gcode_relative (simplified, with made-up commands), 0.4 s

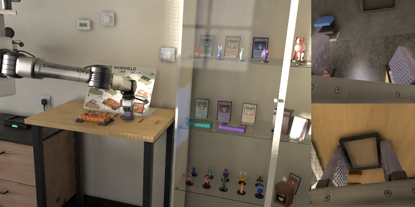R 563 -449 15, 0 0 -100, -86 -52 0, 51. L 412 443 262, 0 0 -100, 0 -100 0, 94. Base. Camera -739 -1544 527, 79 56 -25, 58 -81 3

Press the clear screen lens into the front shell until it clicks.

T1 G91 G1 X-14.7 Y9.9 Z39.8 A0.0 B0.0 C-1.2 S43.0
